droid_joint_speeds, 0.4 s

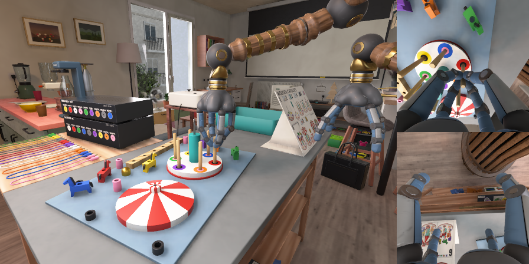R joints 51 -19 -75 118 -20 -111 -75, 407 10 130, 0 0 -100, 0 100 0, 195, tips 0 -110 179, 109 0 179, 0 109 179, -109 0 179. L joints -30 67 122 114 -58 -71 6, 427 471 109, -6 4 -100, 18 -98 -5, 6, tips 0 13 178, 12 0 179, 0 -13 179, -14 0 179. Torso joints 548. Base. Camera -259 548 346, 96 -3 -28, -3 -100 0

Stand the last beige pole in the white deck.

[-0.01, 0.00, 0.01, 0.00, 0.00, 0.00, 0.00, 0.00, 0.000, 0.000, 0.000, 0.000, 0.000, 0.000, 0.000, 0.000, 0.000, 0.000, 0.000, 0.000, -0.01, 0.03, -0.03, 0.05, -0.02, -0.03, -0.01, 0.93, 0.000, 0.022, 0.003, 0.027, 0.000, 0.006, 0.000, -0.025, 0.006, -0.024, 0.000, 0.006, 0.001, 0.000, 0.000, 0.000]
